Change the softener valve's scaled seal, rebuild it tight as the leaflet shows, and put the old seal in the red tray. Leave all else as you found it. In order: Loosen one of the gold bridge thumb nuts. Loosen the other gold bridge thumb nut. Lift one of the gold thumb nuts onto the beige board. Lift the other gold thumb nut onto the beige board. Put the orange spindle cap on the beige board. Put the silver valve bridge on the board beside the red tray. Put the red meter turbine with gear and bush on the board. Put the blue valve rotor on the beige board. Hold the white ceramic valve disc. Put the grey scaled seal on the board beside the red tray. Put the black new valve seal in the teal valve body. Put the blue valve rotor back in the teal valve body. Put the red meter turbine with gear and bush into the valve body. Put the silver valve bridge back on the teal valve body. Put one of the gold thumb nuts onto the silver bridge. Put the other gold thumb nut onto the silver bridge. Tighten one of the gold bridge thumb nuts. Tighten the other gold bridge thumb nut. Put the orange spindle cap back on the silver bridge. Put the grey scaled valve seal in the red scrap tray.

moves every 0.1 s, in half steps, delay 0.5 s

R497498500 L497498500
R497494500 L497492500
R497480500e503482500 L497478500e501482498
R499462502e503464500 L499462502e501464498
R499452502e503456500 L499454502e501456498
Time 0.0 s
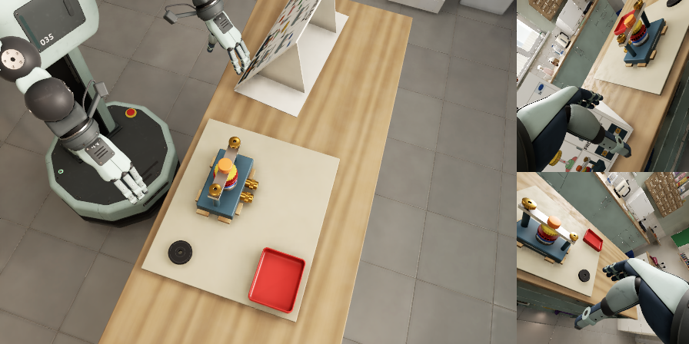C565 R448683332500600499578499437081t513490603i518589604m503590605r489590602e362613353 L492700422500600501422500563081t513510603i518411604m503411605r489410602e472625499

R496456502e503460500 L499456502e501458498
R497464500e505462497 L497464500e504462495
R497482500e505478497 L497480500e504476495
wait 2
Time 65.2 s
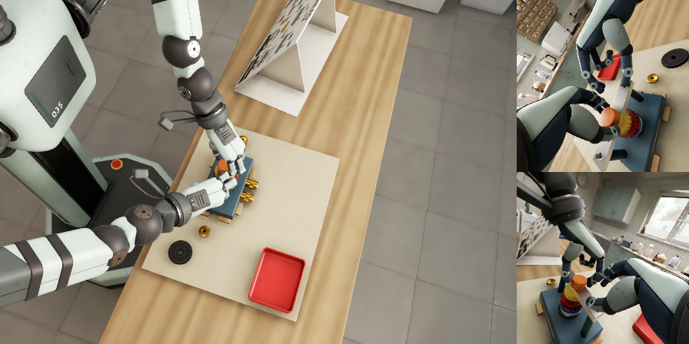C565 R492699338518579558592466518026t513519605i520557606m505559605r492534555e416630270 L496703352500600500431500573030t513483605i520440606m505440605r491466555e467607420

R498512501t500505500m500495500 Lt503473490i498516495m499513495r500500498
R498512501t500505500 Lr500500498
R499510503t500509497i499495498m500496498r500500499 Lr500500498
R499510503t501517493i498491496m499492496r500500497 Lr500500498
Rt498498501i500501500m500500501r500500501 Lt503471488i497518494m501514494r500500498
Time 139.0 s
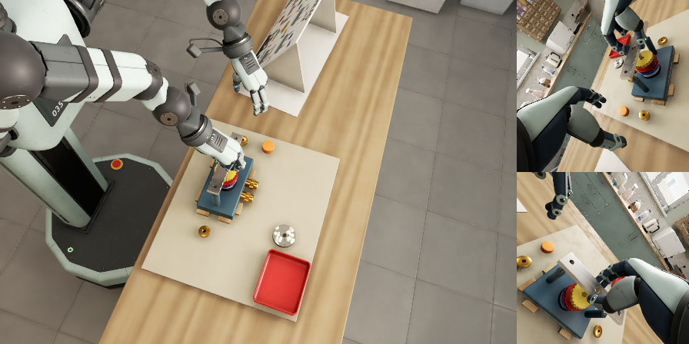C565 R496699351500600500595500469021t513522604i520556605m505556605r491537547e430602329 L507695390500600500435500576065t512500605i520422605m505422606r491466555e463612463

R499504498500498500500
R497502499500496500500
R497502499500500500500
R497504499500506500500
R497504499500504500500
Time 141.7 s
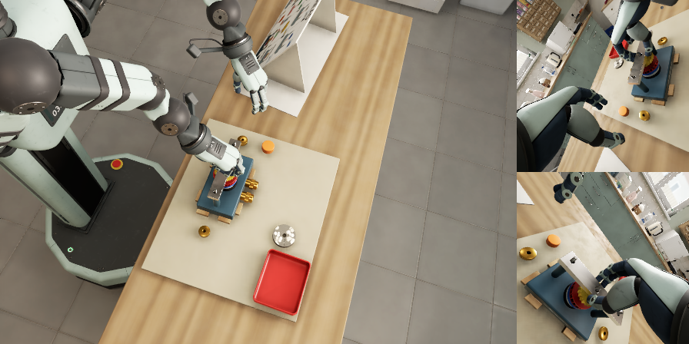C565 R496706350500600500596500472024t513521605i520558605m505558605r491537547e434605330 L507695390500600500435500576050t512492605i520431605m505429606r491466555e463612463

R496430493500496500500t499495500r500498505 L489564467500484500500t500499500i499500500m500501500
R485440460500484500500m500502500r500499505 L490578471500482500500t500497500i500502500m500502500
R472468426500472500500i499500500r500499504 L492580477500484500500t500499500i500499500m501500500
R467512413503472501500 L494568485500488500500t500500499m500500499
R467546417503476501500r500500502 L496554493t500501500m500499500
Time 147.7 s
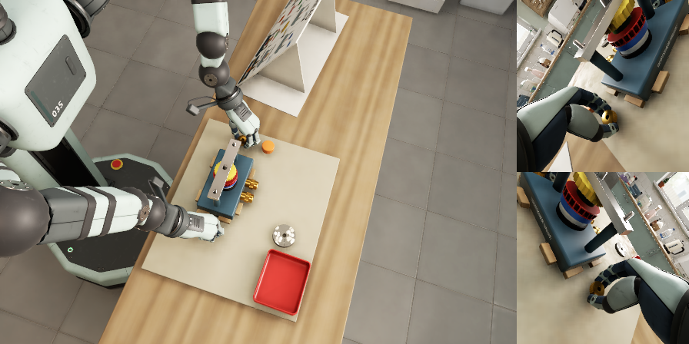C565 R485728319500600500600500505020t513523604i519555605m505555605r491534551e432620290 L505728382500600500421500561020t513479604i520445606m505446605r491466551e480626444

R503444510502394499500 L486416451501444502500t502484495i499509497m499507497
R504450511502392499500 L487428448500448500500t502483495
R508456518502392499500r500501499 L485450453500448500500
R508460523500392500500 L485472460500448500500
R507466524500394500500 L490494474500460500500
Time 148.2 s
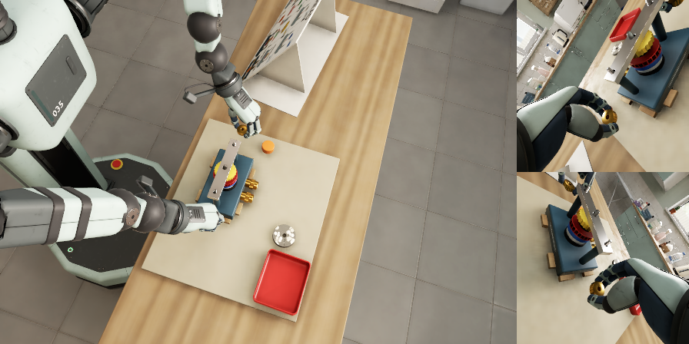C565 R485713321500600499590500544020t513523604i519555605m505555605r491535548e420614284 L504710380500600499414501551020t512479605i520446605m506446605r491465548e471610438

R507472524500394500500 L495508487500474500500
R507478524500394500500 L497510499
R505482525501394502500
R505488525501392502500
R505492525500392500500 L498498501
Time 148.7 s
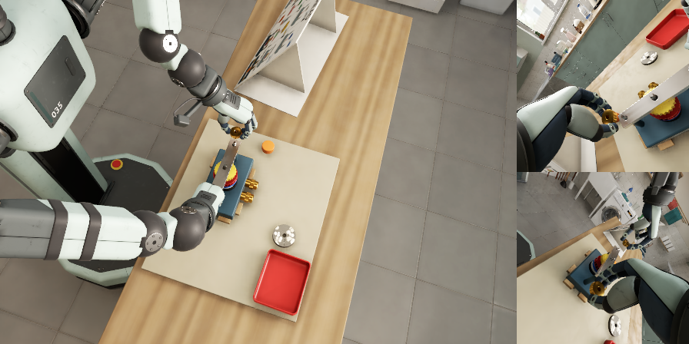C565 R488701325501600500511500599020t513523604i519555605m505555605r491536547e429616290 L501696367501600500400501505020t512478604i521446605m505446605r491464547e460602414

R505498520500394500500
R504502519500398500500e533528587
R503506517500416500500e522520575
R502506515499440498500e513516552 Lt503483495
R499504507499470498500e509514527 L496498500500498500500
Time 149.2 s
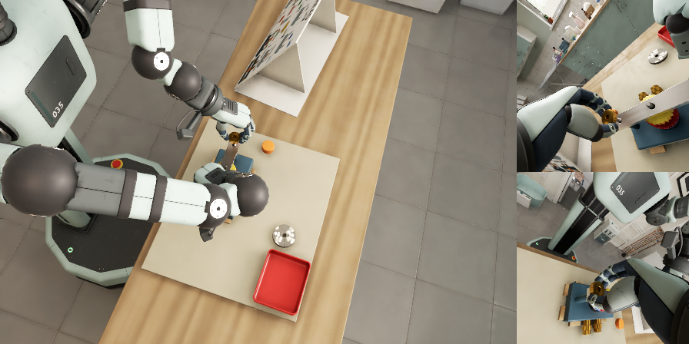C565 R490697331500600501422500563020t513523604i519555605m505555605r491536547e445624310 L500698366500600500400500497020t512478604i521446605m505446605r491464547e460603411

R498502501500490500500
L499498498
hold
hold
hold
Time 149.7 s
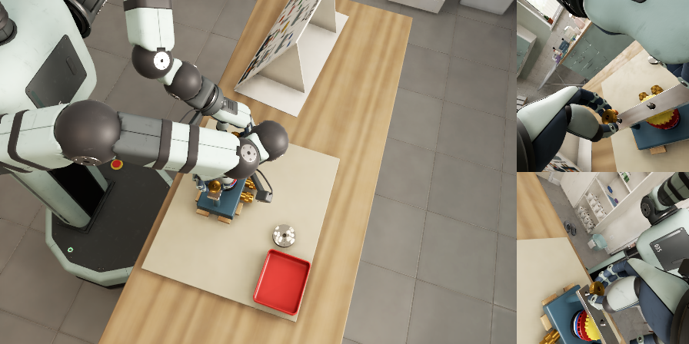C565 R491698336500600500400500491020t513523604i519555605m505555605r491536547e450628326 L500698367500600500400500497020t513478604i521446605m505446605r491464547e460603411

hold
hold
R497498499t500517495
hold
hold
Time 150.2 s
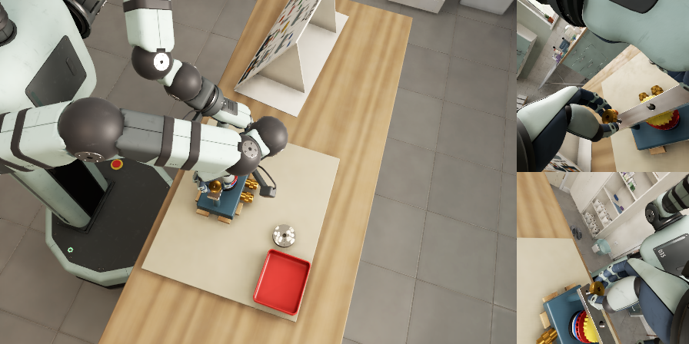C565 R491698336500600500401500490020t513523604i519555605m505555605r491536547e450628326 L501698366500600500400500496020t513478604i521446605m505446605r491464547e460603411

R496498500
Li498510497m500506498
hold
hold
R494500501 L498504501
R492502502 L498510501
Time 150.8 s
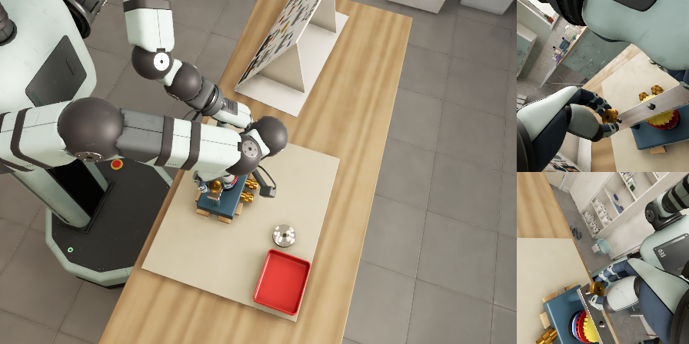C565 R491698336500600500401500490020t511523604i519555605m505555605r491536547e450628326 L501698366500600500400500496020t513478604i521446605m505446605r491464547e460603411

R495506503 L497512499
R497512502 L497512499
R497512499 L498510501
R497508499 L497506502
R496506500 L497502502
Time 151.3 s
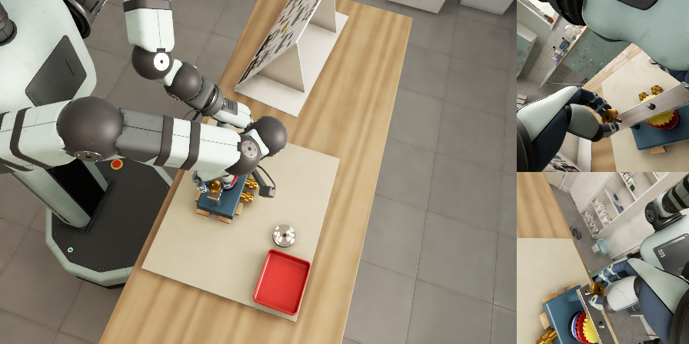C565 R491698336500600500401500490020t511523604i519555605m505555605r491536547e450627326 L501699366500600500400500496020t513478604i520446605m505446605r491464547e460604410

R497508502 L498500501
hold
hold
R497500499
R497494499
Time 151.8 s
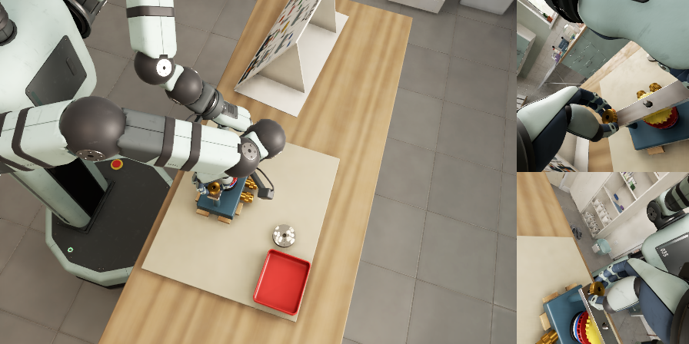C565 R491701336500600500401500490020t511523604i519555605m505555605r491536547e450629327 L500701366500600500400500496020t513478604i520446605m505446605r491464547e461605409

R497490502
R497488502t503517495i500491498
R497490502
hold
R497498499
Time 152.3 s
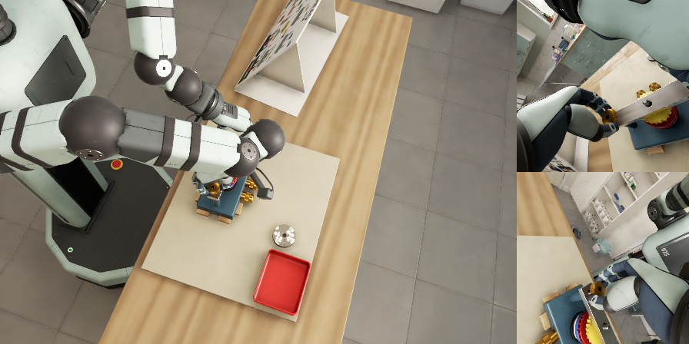C565 R491700336500600500401500490020t511523604i519555605m505555605r491536547e450629327 L501702366500600500400500496020t513478604i520446605m505446605r491464547e461605409

hold
hold
hold
hold
R497502502
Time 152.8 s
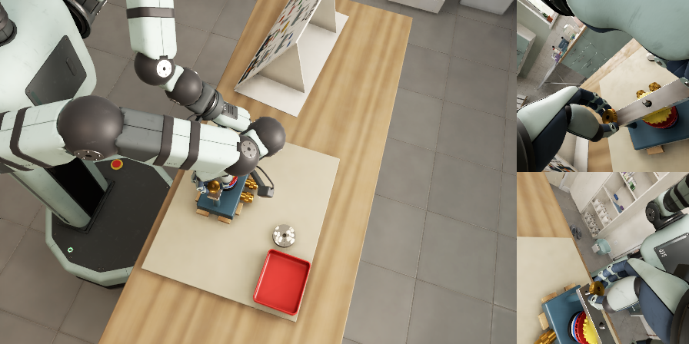C565 R491699336500600500400500490020t512523604i521555605m505555605r491536547e450628326 L501702366500600500400500496020t513478604i520446605m505446605r491464547e461605409

R498508501
R498510501
R498510501
R497508502
R497510502
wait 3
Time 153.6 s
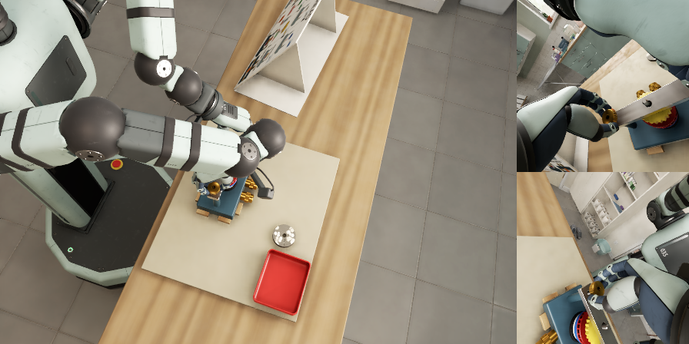C565 R491700336500600500401500490020t512523604i521555605m505555605r491536547e450629327 L501702366500600500400500496020t513478604i520446605m505446605r491464547e461605409

hold
R498502501
R498496501
R498492501
R497490502
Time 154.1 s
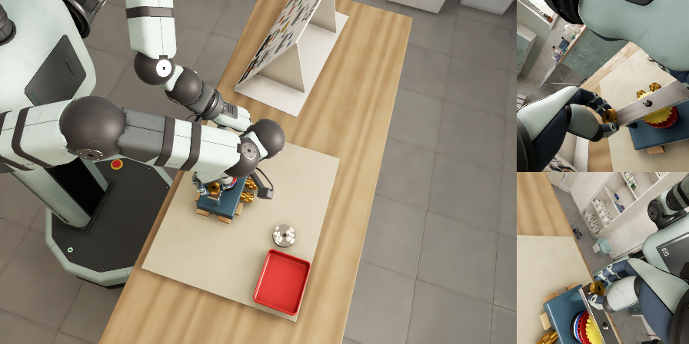C565 R491701336500600500401500490019t512523604i521555605m505555605r491536547e450629327 L501702366501600500400501496020t513478604i520446605m505446605r491464547e461605409

hold
hold
R497498499
Ri497490497
hold
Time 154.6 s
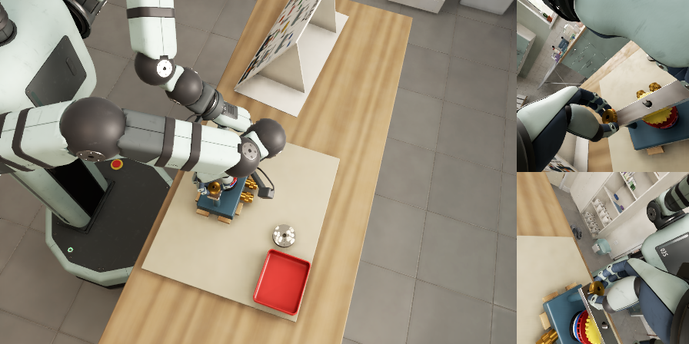C565 R491700336500600500401500490019t512523604i521555606m505555605r491536547e450628327 L501702366500600500400500496020t513478604i520446605m505446605r491464547e461605409

hold
hold
R500500500
R502502499
R500506500
R498508501
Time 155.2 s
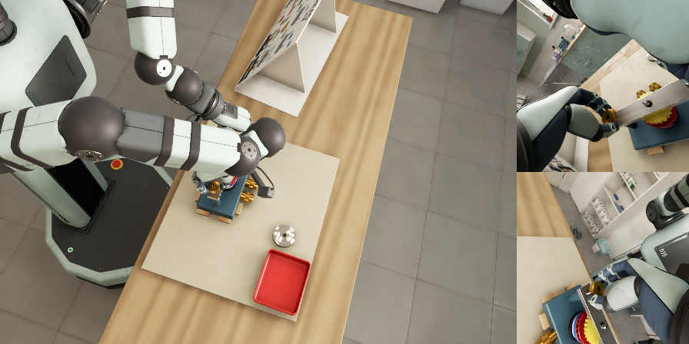C565 R491699336500600500401500490020t512523604i520555606m505555605r491536547e450628326 L501702366500600500400500496020t513478604i520446605m505446605r491464547e461605409

R497510502
R496508500
hold
R497500499
hold
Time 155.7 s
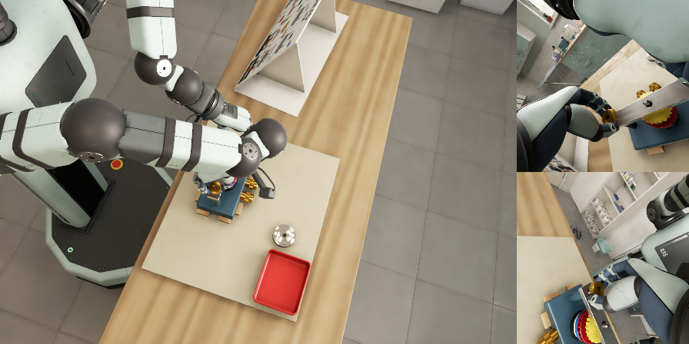C565 R491700336500600500400500490020t512523604i519555606m505555605r491536547e451630327 L501702366500600500400500496020t513478604i520446605m505446605r491464547e461605409

hold
R497502499 L497502499
R497506499 L497506499
L497506499
hold
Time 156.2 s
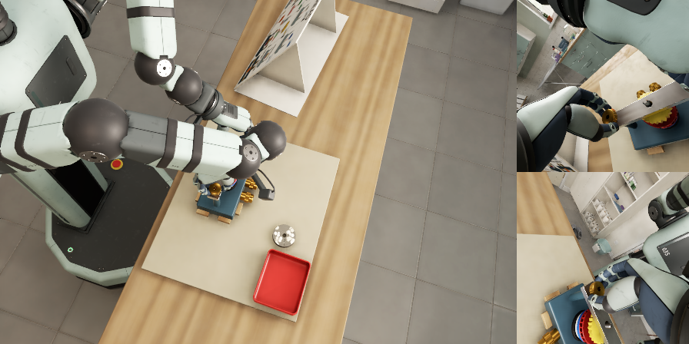C565 R491702336500600500401500490020t512522604i519555605m505555605r491536547e451630327 L501702366500600500400500496020t513478604i520446605m505446605r491464547e461605409

hold
R498504501500536500500t503521493i499489496m500490496 L498504501501536502500t502479493i497513496m500507498
R500502500500574500500t503522493i499488496 L497502499500574500500t502478492m500508497e533502587
R500502500500594500500 L498502501500596500500e534506609
R501502502498602501500 L498502501500602500500i498514495e516500597
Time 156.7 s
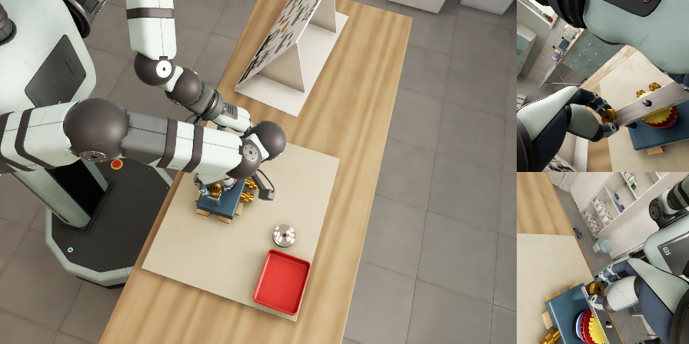C565 R491702336500600500401500490020t512522604i519555605m505554605r491536547e451631327 L501702366501600500400501496020t513478604i520446605m505446605r491464547e461606409

R502500499500606500500 L497500499500606500500e516512590
R502500499500606500500 L497500499499608498500
R502500499500608500500 L497500499497610499500
R501500497500610500500 L497500499498608501500
R499500498499610498500 L497500499500610500500
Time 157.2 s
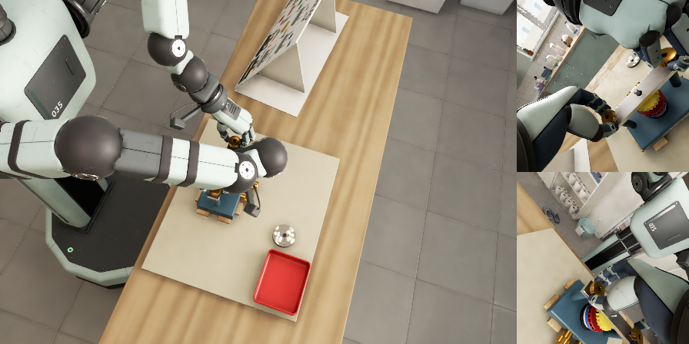C565 R491702336500600500409500541019t512523604i520554605m505555605r491536547e448628314 L501702366500600500412500547019t514478604i519445605m506446605r491464547e466605427

R499500498499612498500e439468445 L497500499499612498500
R498500497500612500500 L496500500499610498500t500478492
R496500497500610500500 L496500500499610498500
R496500497500610500500 L496500500500610500500
R495500498497610499500 L497498502500610500500
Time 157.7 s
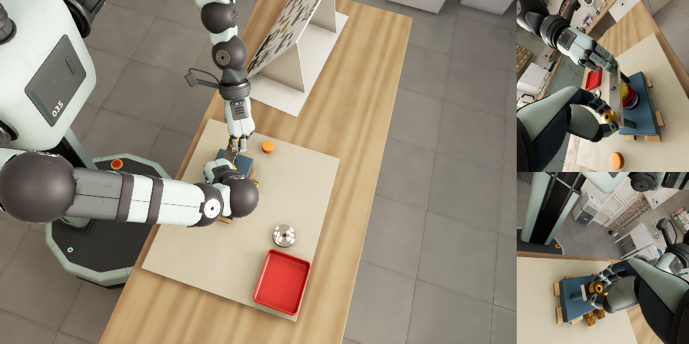C565 R492702335500600500485500599019t513523604i521555605m505555605r491536547e435618296 L500702366500600500491500600019t514478604i519445605m505446605r491464547e473614440

R495500498497608499500 L497498502502608499500
R495502498498604501500 L497500502501604497500
R495502498498602501500e528476590 L497500502499602498500
R493500499498602501500 L497500502500600500500
R493500499497594499500 L496500500502592499500
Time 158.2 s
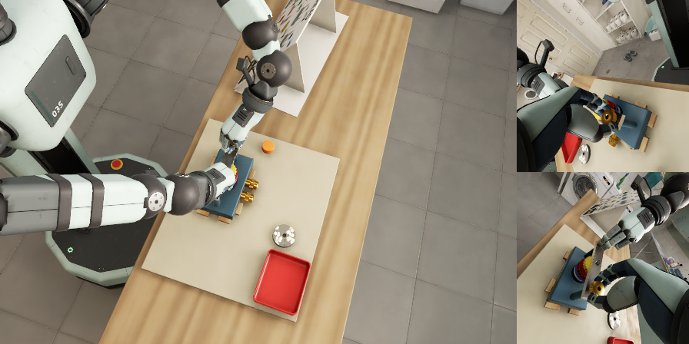C565 R492702335500600500577500563019t513523604i521555605m505555605r491536547e424609292 L500702366500600499581501559019t513478604i519445605m506446605r491464547e479621422

R493500499497580499500 L496500500501578497500
R493500499498556501500 L496500500499554498500
R493500499498528501500 L496498500500526500500
hold
R495500498
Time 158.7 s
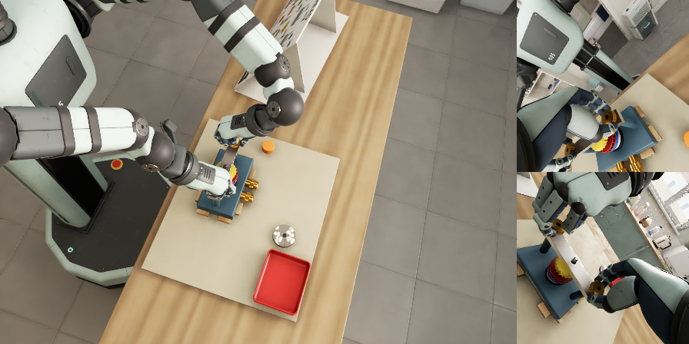C565 R491702335500600501597500474019t514523604i521555605m505555605r491536547e429602317 L500702366500600499595500468019t512478604i519445605m506446605r491464547e475627400

hold
Rt500521493i497486496
hold
R495496498 L497496499
R495494498 L497494499
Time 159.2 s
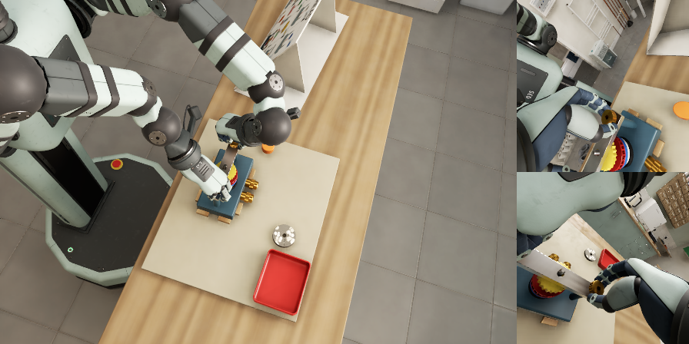C565 R491702336501600500583499444019t514523605i521555605m505555605r491536547e431603326 L500702366500600500579500439019t512478604i519446605m506446605r491464547e471627394

R495494498
hold
hold
R495494498501498502500t500511497i499493498m500495498 L496496500499498498500t501489497i500507498m500505498
R495494498501496502500t500499500i500499500m500499500 Lt501500500i500501500m500501500
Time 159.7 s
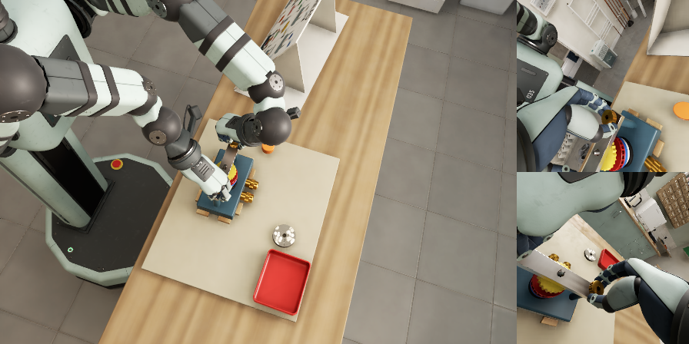C565 R491702336501600500583499444019t514523605i520556606m505555605r491536547e431603326 L500702366500600500579500439020t512478604i519446605m506446605r491464547e472627394

Ri500501500m500501500 L496494500500496500500t500501500i500499500m500499500
R496496500498496501500 L497496502500494500500
R497496504500486500500t499500500i499500500m500501500 L498496501500488500500t500500499i499499500m500499500
R499496503500472500500t500499500i499500500m500501500 L498496501500474500500i499499500m500499500
R499494503501446502500t500495499i499504499m500505499e487500432 L498494501500446500500t500504500i499495500m500495500
R498494505501420502500t500493500i500507499m500508500r500499504 L498494501500420500500t500506501i500492500m500492500r500501504
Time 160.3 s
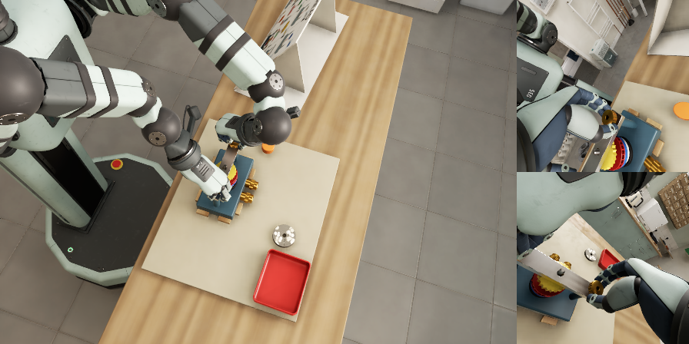C565 R491702335501600500583499445023t514521605i520557606m505556606r491536547e430602325 L500701366500600500580500440023t512480604i519444606m506445606r491464547e472627395

R498496504501404502500t499495500m500507500r500498506e470506407 L498494501500404500500t501505501i501494500
R499496503502398499500i501502500m500503500r500498507e470512418 L498496501500398500500t501502501m500497500r500501504
R499494503502390499500 L499496503501392502500t501500500i501500500r500501504
R498496501502386499500r500500503 L499496503499388503500r500501504
R502498499502380499500i500499500 L498498501498384501500e494472604
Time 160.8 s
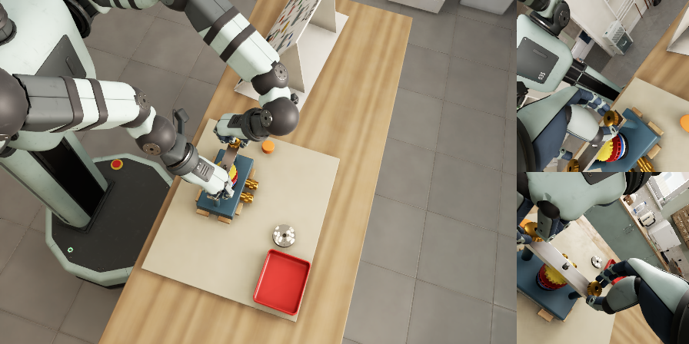C565 R491700336500600500598500481032t514517604i519562606m505561605r491536547e427602312 L500701366500600500597500476031t512484604i518439605m506440606r491464548e476626403

R502500499502378499500 L498498501500382500500
R500500500502380499500 L499498503500380500500r500500501
R497498499502380499500 L499498503500380500500
R497498499500382500500 L498498501500382500500
R497500499500382500500 L497498499500382500500
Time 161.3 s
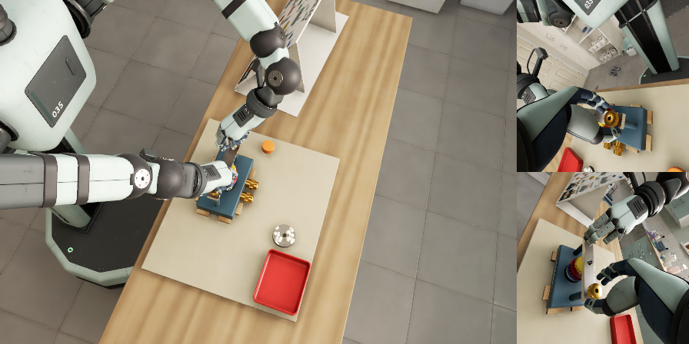C565 R491700335500600499568500573037t513515605i520564606m505564605r491534555e423609293 L500700366500600500572500570036t513485605i520437606m506436606r491466555e477619428

R497500499501386502500 L498498501500386500500
R496500497501392502500 L500498500500392500500e477470447
R496500497500398500500 L499500498500396500500
R497500499500398500500 L496500497500396500500
R496502497500400500500 L496502497502400499500
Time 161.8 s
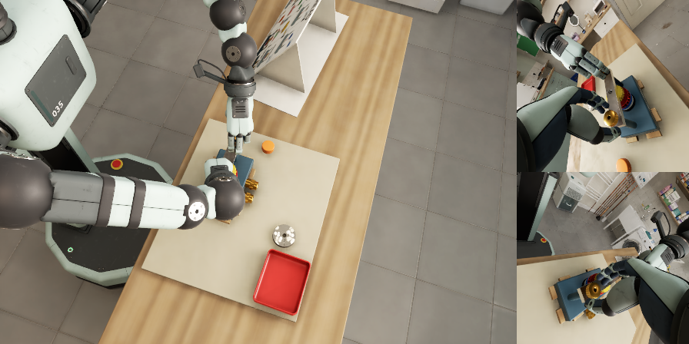C565 R492700335501600500465500594036t513515605i520564606m505564605r491534555e439620300 L500701366499600500470499595036t513485604i520437606m506436606r491466555e470610441

R495506498500412500500 L496506497500410500500e475502390
R496508500499430498500 L499508498500428500500
R498504501498462501500 L498506501500458500500
R498500501498488501500 L498502501
hold
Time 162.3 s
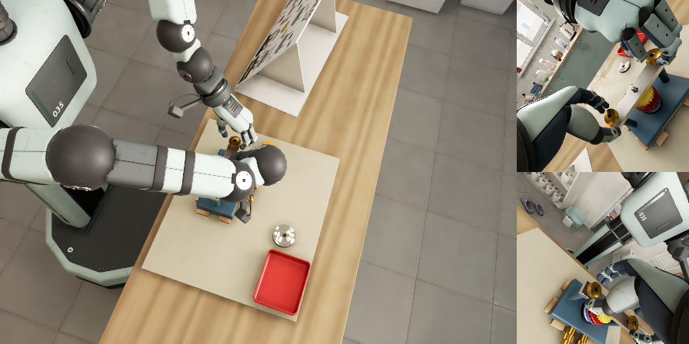C565 R492700335500600501403500523036t513515605i520564606m505564605r491534555e450629318 L500701367499600500405499530036t513485604i520437606m506436606r491466555e461602418

hold
Rt500502500i500497500m500498500 Lt500498500i500503500m500503500
R497500502500504500500t500505500i500494500m500495500 L497498499500502500500t500495500i500506500m500506500
Rt500505500i500494500 L498498501500504500500m500506500
R498498501500504500500t500505500i500494500m500495500 L498498501500504500500t500495500i500506500m500506500
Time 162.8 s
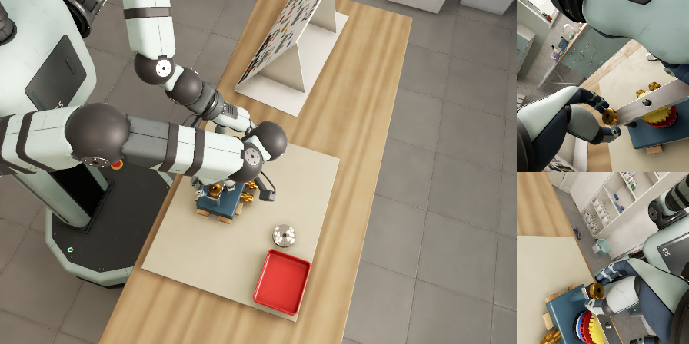C565 R491701335500600500401500490036t513515605i520564606m505564605r491534555e451631326 L500702366500600500400500496036t513485604i520437606m506436606r491466555e458604407

Rt500504500i500494500m500495500 Lt500496500i500506500m500506500
R497498499499504498500t500505500i500494500m500495500 L497500499500502500500t500496500i500501500m500506500
Rt500505500i500499500m500500499 L497500499500504500500t500499500i500503499m500502499
R497500499502502499500t500505499i499496499m500497499 Lt501491498i499507498m499505497r500500499
R498500501500502500500t501513496i498492497m500493497r500500498 L497500499500502500500t501482495i499511497m499509496r500500497
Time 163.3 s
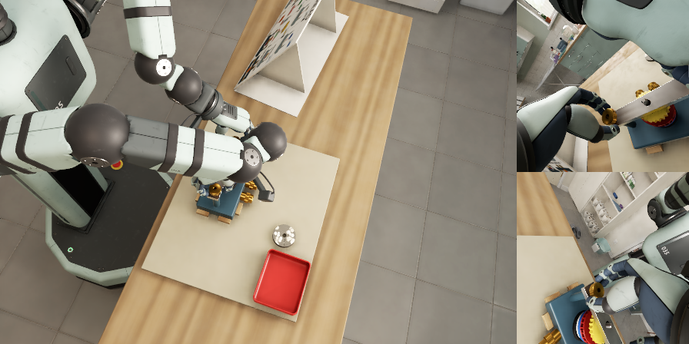C565 R491701335500600500400500492026t513520605i520557606m505559605r491534555e451631325 L500702366500600500400500498025t513481605i520442606m506443606r491466555e459603408

R497500499500504500500t502521492i498487495m499489496 L496498500500504500500t502481494i499511497m499509496
R497498499500512500500t502521492m499489496r500500498 L496498500499514498500t502485495i499509497m500507497
R497498502500526500500t501514496i499491498m500492498r500500498 L497498499499528498500t502484495i498510497m500508497r500500498
R497498502500554500500r500500498 L497498499500554500500t502482494i498512496m500509496r500500498
R497498502500582500500r500500498 L497498499500580500500t502479493i498513496m500510496r500500498
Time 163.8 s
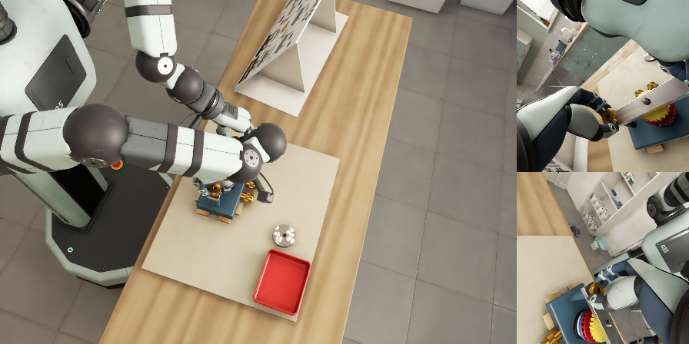C565 R491701335500600500400500495021t513523605i520555606m505557605r491534555e451631325 L500702366500600500400500500020t512478604i520445606m505446605r491466554e459603408

R498500501500598500500t501515495i498491497m499491497r500500498 L497498499500598500500r500500498e519500590
R499500503499606498500t502516495i498490497r500500498 L496498500499608498500r500499498e506500568
R498498501499614498500t502518494i498489496m499490496r500501498 L495496498499616498500r500499498
R499498503500618500500t501520493i498487496m500489496r500501498 L495496498500620500500
R499498503500618500500r500501498e441460432 L497498499498620501500
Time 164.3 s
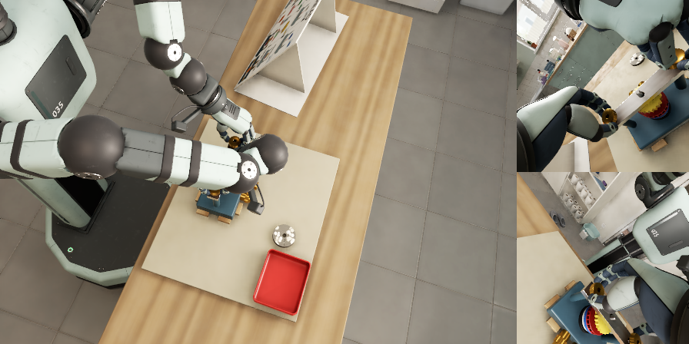C565 R491702335500600500406500534019t513523604i521554606m506557605r491534551e450629316 L500702366500600500408500538019t512477604i520444605m505446605r491466551e463603421

R499498503499618498500i497488496 L496498500497620499500t504480493r500499499
R498498501499618498500r500501499 L496496500497618499500
R498498501499618498500 L496496500500620500500
R501500502497618499500 L495496503500618500500
R498500501497618499500e474466519 L495496503500618500500
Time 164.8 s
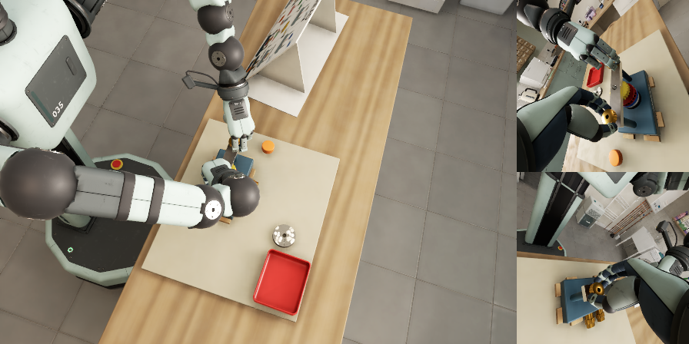C565 R491702335499600500482500598019t514523604i521553606m506556605r491535548e437619298 L501702366500600500487500599019t512477604i520445605m505446605r491465548e469609436

R498500501497616499500 L496496505501616497500
R497500499498612501500e511474560 L496496505501612497500
R497500499497610499500e529484571 L496496505502608499500
R497500499497606499500 L497496504502606499500
R496500497497598499500 L497496504502596499500
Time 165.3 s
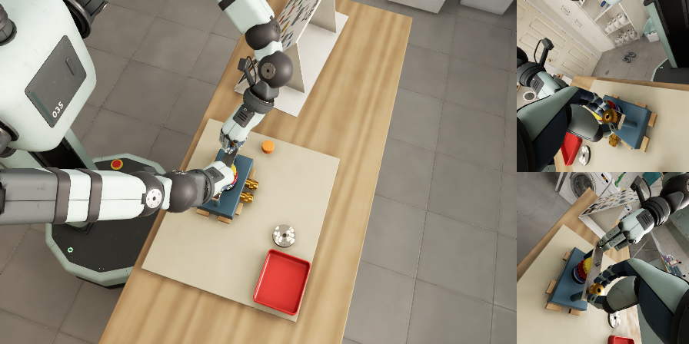C565 R491702336500600500580500561019t513523604i520553606m506556605r491536547e423608294 L500702365500600499583501556019t512477604i520444605m505446606r491464548e478620422

R496500497497584499500 L497496504502582499500
R495500498500560500500 L497496504502558499500
R495500498500530500500
L499496503501504497500
hold
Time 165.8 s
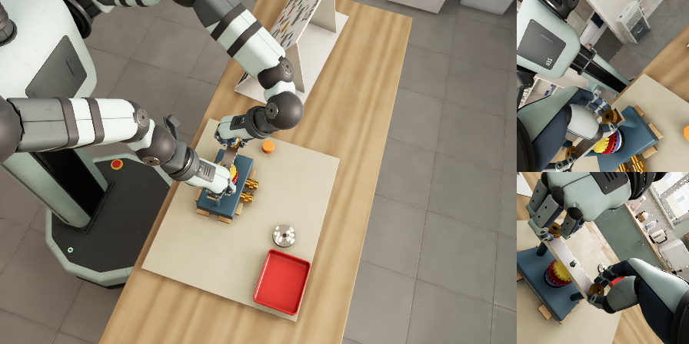C565 R491702336500600500595500468019t513523604i520554606m506556605r491536547e429602317 L500702365500600499592500462019t512477604i520445605m505446606r491464548e476629401

hold
R495500498499498503500t501511497i499494498m499495498 Lt502489497i499506498m500505498
Rt499500500i500499500m500499500 L499496503502496499500t500499500i500501500m500501500
R495500498501498502500t500499500i500501500m500501500 L499496503502494499500t500501500i500499500m500499500
R495498498501496502500 L499496503499492498500
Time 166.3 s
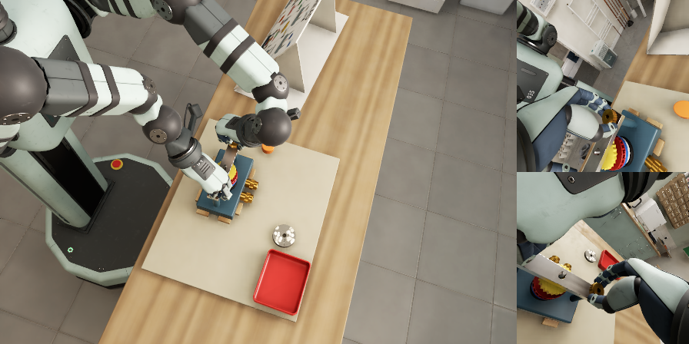C565 R492702336502600500583499444019t513523604i520554606m506556605r491536547e431603325 L500702365500600499579500439019t512477604i520445605m505446605r491464548e473630395

R496498500501486502500t500499500i499500500m500501500 L499496503499484498500t501500500i500499500m500499500
R497498499501472502500i499500500 L498494501502472499500t501501500i500499500
R498496501501446502500t499495500i499504500m500505500 L497492499502444499500t501504500i500495500m500496499
R498494501501420502500t499493500i500509499m500507500r500499504 L497492499500418500500t500506500i500494500m500491499r500501504
R497494502501404502500t499495500m500505500r500498505e467506401 L498494501500402500500m500492499r500502505
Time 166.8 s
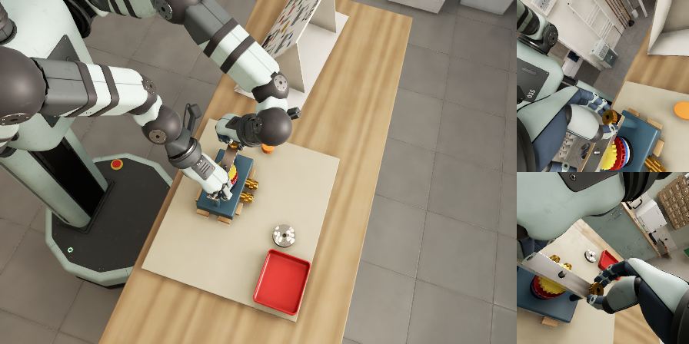C565 R491701336501600500584499446023t514521604i521556606m506558606r491536547e431603325 L500702366499600499580500440023t512480604i520443606m505444606r491464548e474630396

R498496501502398499500i500504500m500501500r500498506e470512411 L497496502500398500500t500502500m500496500r500502506
R498494501502392499500r500499504 L497496502500394500500
R498496501502384499500i500499500r500500503 L498496501498386501500m500501500r500500503
R500498500502380499500 L498498501498384501500
R500498500502380499500 L499500503500382500500
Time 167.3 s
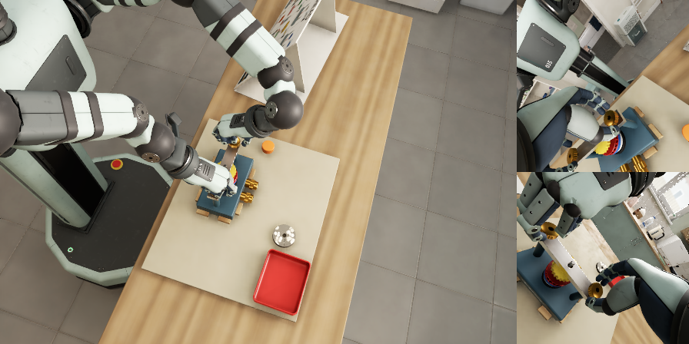C565 R491701336499600500600501499036t513515605i520564605m506564606r491535550e425602307 L500701365500600500600500494035t512485604i520437606m505436605r491465551e478626408

R499498498502380499500 L499500503500380500500e471462571
R499498498502382499500 L498498501498382501500
R500500500500382500500 L498498501500382500500
R498500501500382500500 L498498501500384500500
R497500499501382502500 L498498501500384500500
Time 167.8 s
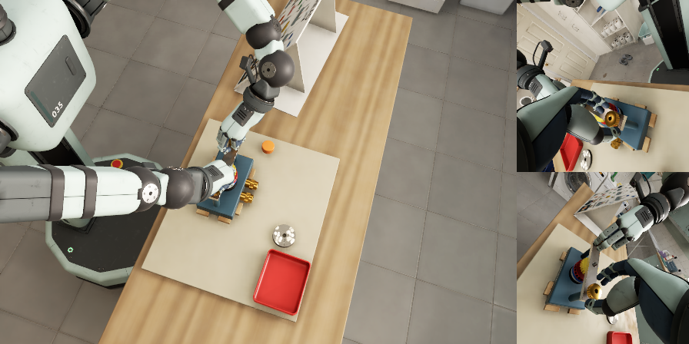C565 R492700335500600499550500587036t512515605i520564605m506563606r491534555e426611292 L500701366500600500554500584036t512485604i520437606m505436605r491466555e474615429

R496500497501386502500 L500498500500384500500e472472447
R496500497500390500500 L499500498500388500500e492492440
R496500500500394500500 L497500499500394500500e490498414
R496502500500400500500 L497502499500400500500
R495506498500414500500 L498506497502412499500
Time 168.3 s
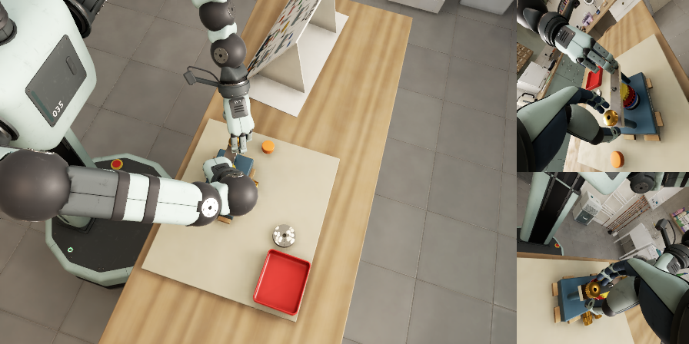C565 R492700335501600500445500584036t512515605i520564605m506563606r491534555e442623304 L500701366499600500451499587036t512485604i520437606m505436605r491466555e464604434

R496506497499436498500 L495508496502434499500
R497504499499468498500 L496504497500466500500
hold
L498500501500498500500
L498500501
